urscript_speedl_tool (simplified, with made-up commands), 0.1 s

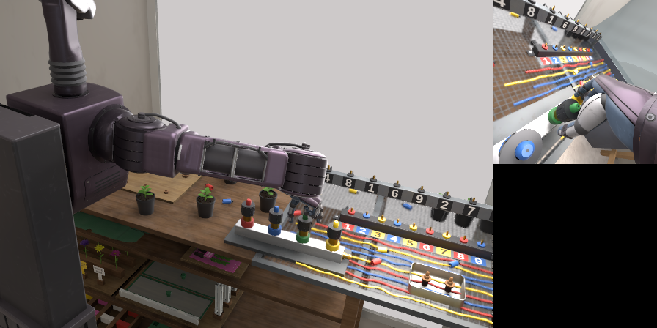R 189 659 991, 0 100 0, 100 0 4, 42, tips 12 2 104, 13 77 106, 5 37 59, -8 34 52, -18 33 47. Base. Camera 773, 2 45 89, 100 -5 0

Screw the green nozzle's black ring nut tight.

speedl(in_tool([0.000, -0.003, -0.034, 0.00, 0.00, 0.00]), a=5)
rq_move(121)
set_thumb([0.000, 0.000, 0.000])
set_index([0.000, 0.000, 0.000])
set_middle([0.000, -0.009, 0.009])
set_ring([0.000, 0.000, 0.000])
set_little([0.000, 0.000, 0.000])
set_base([0.000, 0.000, 0.00])
